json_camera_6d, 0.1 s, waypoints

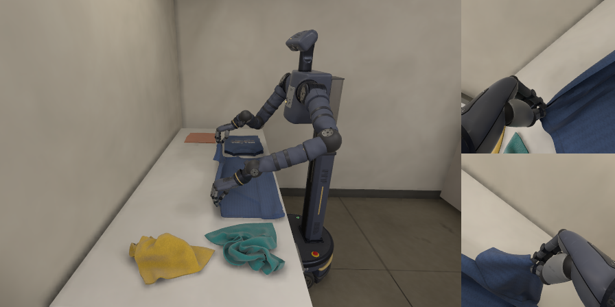R -65 -63 1543, -26 89 37, -96 -26 -6, 0, tips 15 39 124, 21 51 126, 5 49 126, -12 47 122, -27 49 109. L -55 204 1119, -26 89 37, 97 25 6, 0, tips 17 -43 125, 22 -55 127, 4 -48 125, -13 -47 122, -27 -49 109. Base. Camera 1487, 0 -93 -38
{"right": {"position": [-0.065, -0.063, 1.543], "rotation": [-0.040, 0.374, -0.927, -0.964, -0.258, -0.063], "gripper": 0.000, "thumb": [0.015, 0.039, 0.124], "index": [0.021, 0.051, 0.126], "middle": [0.005, 0.049, 0.126], "ring": [-0.012, 0.047, 0.122], "little": [-0.027, 0.049, 0.109]}, "left": {"position": [-0.055, 0.204, 1.119], "rotation": [0.039, -0.371, 0.928, 0.965, 0.253, 0.061], "gripper": 0.000, "thumb": [0.017, -0.043, 0.125], "index": [0.022, -0.055, 0.127], "middle": [0.004, -0.048, 0.125], "ring": [-0.013, -0.047, 0.122], "little": [-0.027, -0.049, 0.109]}, "base": [0.000, 0.000, 0.000]}

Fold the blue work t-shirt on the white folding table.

{"right": {"position": [-0.016, -0.067, 1.540], "rotation": [-0.039, 0.379, -0.925, -0.948, -0.306, -0.085], "gripper": 0.000, "thumb": [0.022, 0.082, 0.098], "index": [0.019, 0.027, 0.112], "middle": [0.005, 0.035, 0.117], "ring": [-0.012, 0.047, 0.122], "little": [-0.027, 0.050, 0.109]}, "left": {"position": [-0.037, 0.201, 1.117], "rotation": [0.039, -0.377, 0.925, 0.950, 0.300, 0.082], "gripper": 0.000, "thumb": [0.022, -0.086, 0.096], "index": [0.019, -0.026, 0.112], "middle": [0.005, -0.036, 0.118], "ring": [-0.013, -0.047, 0.122], "little": [-0.027, -0.049, 0.109]}, "base": [0.000, 0.000, 0.000]}
